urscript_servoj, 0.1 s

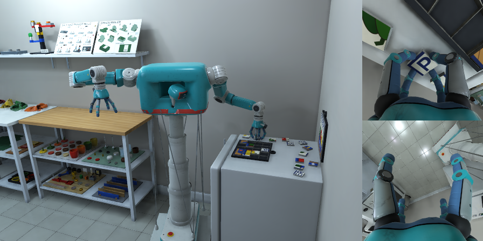R joints 50 84 -30 128 101 -102 -33, 335 -349 334, 0 0 -100, 0 100 0, 126, tips 0 -73 123, 72 0 123, 0 72 123, -72 0 123. L joints -57 6 49 115 -133 84 -75, -100 543 16, 1 0 -100, 94 -34 1, 42, tips 0 27 123, 27 0 123, 0 -28 123, -28 0 123. Torso joints 592. Base. Camera 1764 307 756, -94 -15 -31, -14 99 -4
servoj([0.8640, 1.4576, -0.5253, 2.2301, 1.7668, -1.7826, -0.5771]) # right
rq_move(0) # right
set_thumb([0.000, -0.073, 0.123]) # right
set_index([0.072, 0.000, 0.123]) # right
set_middle([0.000, 0.072, 0.123]) # right
set_ring([-0.072, 0.000, 0.123]) # right
servoj([-0.9924, 0.1014, 0.8524, 2.0134, -2.3151, 1.4578, -1.3149]) # left
rq_move(170) # left
set_thumb([0.000, 0.027, 0.123]) # left
set_index([0.027, 0.000, 0.123]) # left
set_middle([0.000, -0.028, 0.123]) # left
set_ring([-0.028, 0.000, 0.123]) # left
set_torso([0.592])
set_base([0.000, 0.000, 0.0000])

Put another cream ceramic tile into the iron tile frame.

servoj([0.8630, 1.4559, -0.5269, 2.2298, 1.7642, -1.7820, -0.5770]) # right
servoj([-0.9575, 0.0899, 0.9158, 2.0503, -2.3200, 1.5399, -1.3143]) # left
rq_move(203) # left
set_thumb([0.000, 0.016, 0.118]) # left
set_index([0.011, 0.000, 0.117]) # left
set_middle([0.000, -0.011, 0.116]) # left
set_ring([-0.011, 0.000, 0.116]) # left
set_torso([0.593])
set_base([0.000, 0.000, -0.0002])
